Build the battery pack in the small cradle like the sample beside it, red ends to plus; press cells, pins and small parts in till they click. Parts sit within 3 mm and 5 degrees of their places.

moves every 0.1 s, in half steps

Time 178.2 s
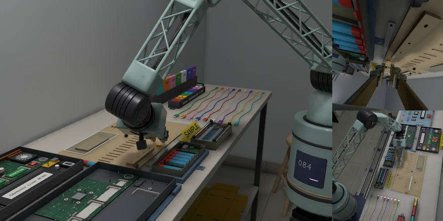C516 R494610547521554582403500525021e543478523

R500502500
hold
R500500500
hold
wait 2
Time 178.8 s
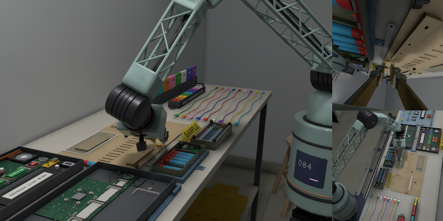C516 R494610547521553582403500525021e543479522

R500508500500498500500
R500516500
R500518500
R500514500
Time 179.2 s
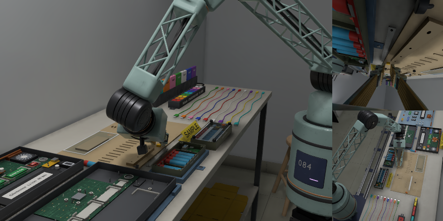C516 R494613547521553582403500525021e542480522

hold
hold
R500500500500500500486
hold
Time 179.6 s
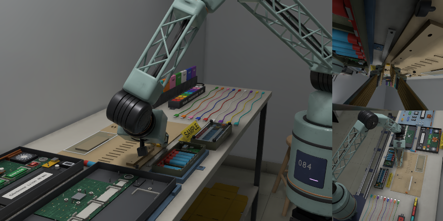C516 R495614547521553582403500524021e542481521

hold
hold
hold
hold
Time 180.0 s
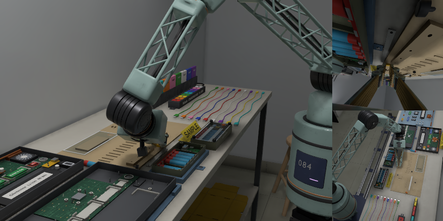C516 R495614547521553582403500524013e542481521

hold
hold
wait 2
R499488501487500496500
R499478504473502493500
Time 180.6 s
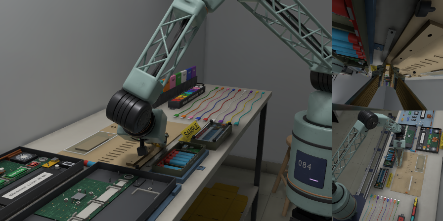C516 R494613547521554581403502524013e542479523

R499478510452508486500
R496490513435510480500
R496494516424512483500
R499496513421512491500
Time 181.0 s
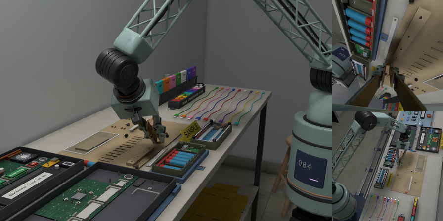C516 R494610550533579551406524523013e544463544

R501498516422512504500
R504498516425514518500
R506498514436514532500
R507498510447516541500
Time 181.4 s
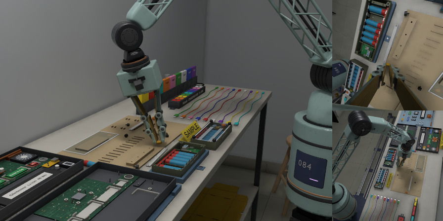C516 R495610553526597502405525517013e553444571

R508500509460516542500
R508504509471514539500
R506510509483512528500
R503514506491508514500
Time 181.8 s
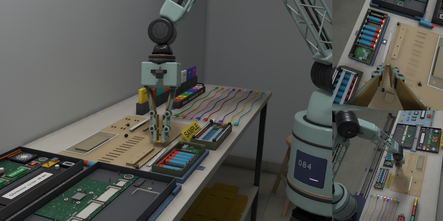C516 R496612554497598479403502524013e565432583

R501512501496502504500
hold
R501502501500500500510
R500500500500500500508
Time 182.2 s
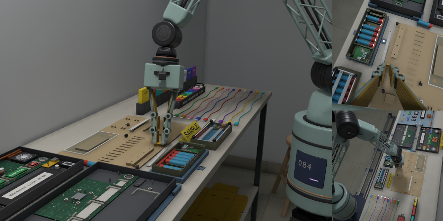C516 R496613555494597477403500525013e565433584

R500500500
hold
hold
hold
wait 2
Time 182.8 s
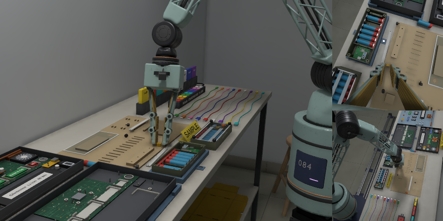C516 R496613555494597477403500525021e565433584

R500490497507498493500
R497480494516496485500
R496482493524492476500
R493490496531490472500
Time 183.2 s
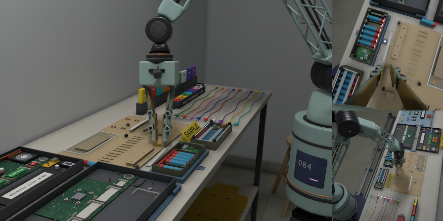C516 R496610554505599486403508522021e564434580

R493496496537490472500
R496496493548494478500
R497498489559496486500
R499498487561496496500
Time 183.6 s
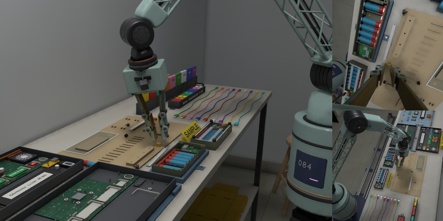C516 R495609552521596519404517522021e555444563

R500498492557498503500
R500496494547498507500
R499498493535498507500
R500498494527498504500
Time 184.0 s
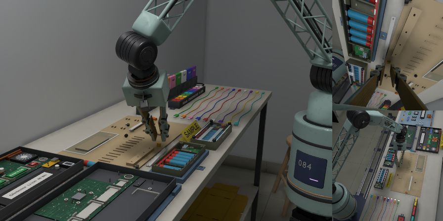C516 R495608550518585550403506525021e553452546

R500500497520498503500
R501502499513500501500
R500500500510500501500
R500500497508500500500
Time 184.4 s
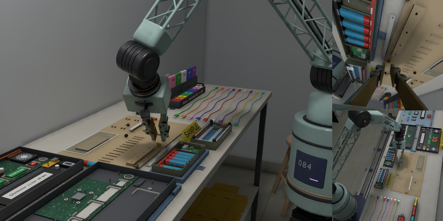C516 R495608550517579559403501525021e552456540

R500500497507500501500
R500502500506498500500
hold
hold
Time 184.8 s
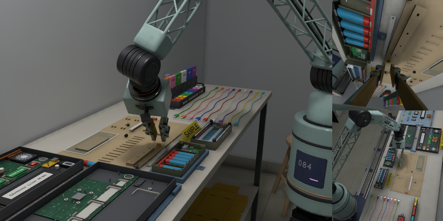C516 R495609550516577562403500525021e552458538

hold
hold
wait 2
R501508501
R501516501
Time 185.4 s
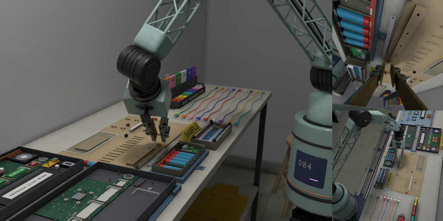C516 R495609550516577562403500525021e552458538

R499518501
R499514501
R500506500500498500500
hold
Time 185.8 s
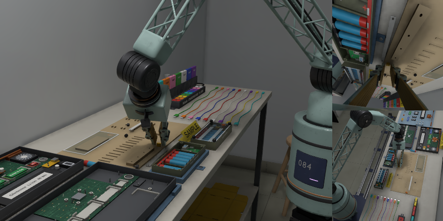C516 R495612550516577562403500524021e550460537

hold
hold
R500500500500500500486
hold
hold
